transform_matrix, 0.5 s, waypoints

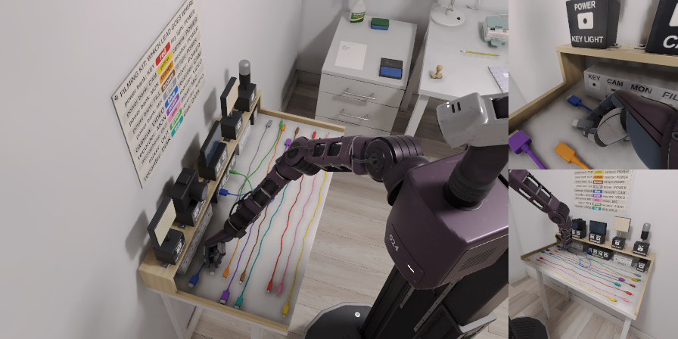R 446 -343 791, 29 58 -76, 87 -49 -4, 2, tips 13 31 104, 16 53 107, 6 38 53, -8 34 48, -17 32 45. Base. Camera 555 289 2048, -22 -58 -78, -93 36 0
matrix: 0.395 0.871 0.292 0.446 0.654 -0.490 0.575 -0.343 0.644 -0.036 -0.764 0.791; gripper: 0.002; thumb: 0.013 0.031 0.104; index: 0.016 0.053 0.107; middle: 0.006 0.038 0.053; ring: -0.008 0.034 0.048; little: -0.017 0.032 0.045
base: 0.000 0.000 0.000

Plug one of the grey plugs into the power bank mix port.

matrix: 0.449 0.827 0.338 0.440 0.619 -0.561 0.550 -0.346 0.644 -0.038 -0.764 0.811; gripper: 0.000; thumb: 0.016 0.054 0.094; index: 0.016 0.034 0.100; middle: 0.006 0.037 0.054; ring: -0.008 0.035 0.048
